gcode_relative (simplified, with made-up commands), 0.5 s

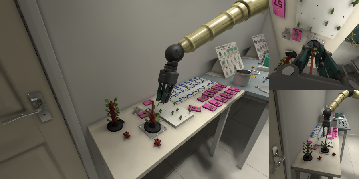R 777 26 147, 0 31 -95, -100 1 1, 19. Camera 400 473 506, 72 -52 -46, -61 -79 -7

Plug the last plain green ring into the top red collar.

G91 G1 X-4.6 Y14.9 Z-14.3 A0.7 B-0.2 C-1.0 S0.4
